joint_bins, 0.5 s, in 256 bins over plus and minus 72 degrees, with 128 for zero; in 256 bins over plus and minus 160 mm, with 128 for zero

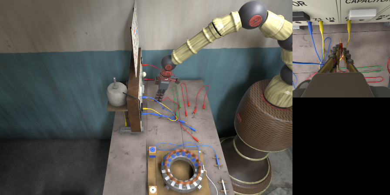R joints 4 28 26 79 1 36 -5, 728 -52 88, 19 -1 -98, 0 -100 1, 9. Torso joints 231. Base. Camera 764 782 984, 3 -68 -73, -100 -1 -3

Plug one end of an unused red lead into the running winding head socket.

125 139 123 116 128 134 132 1 128 128 128 128
